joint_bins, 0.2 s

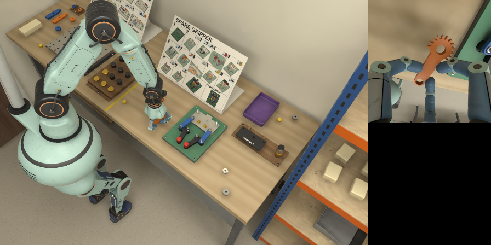R joints 38 29 130 16 16 49, 268 -230 43, 0 0 -100, -23 -97 0, 26, tips 0 -22 132, 17 11 132, -17 11 132. Torso joints 287. Base. Camera -306 -857 1322, 43 35 -83, 64 -77 0

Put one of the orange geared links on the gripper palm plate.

136 137 91 115 155 126 19 128 128 128 128 128 128 128 128 128 128 128 128 128
